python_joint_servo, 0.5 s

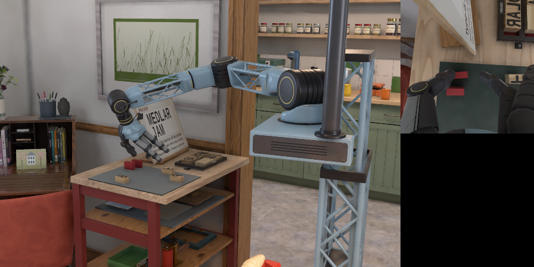R joints 45 87 74 85 77 -97 49, 792 -214 68, -9 -47 -88, -99 16 2, 52, tips 0 -39 176, 30 125 157, 0 37 178, -30 124 157. Torso joints 639. Base. Camera -229 1670 616, 36 -91 -21, -93 -37 1
arm.servo_j([0.790, 1.515, 1.293, 1.476, 1.336, -1.687, 0.854])
arm.gripper.move(0.052)
arm.move_thumb(0.000, -0.039, 0.176)
arm.move_index(0.030, 0.125, 0.157)
arm.move_middle(0.000, 0.037, 0.178)
arm.move_ring(-0.030, 0.124, 0.157)
torso.move(0.639)
base.move(0.000, 0.000, 0.000)

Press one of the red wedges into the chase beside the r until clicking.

arm.servo_j([0.767, 1.516, 1.289, 1.422, 1.324, -1.663, 0.823])
arm.move_middle(0.000, 0.036, 0.178)
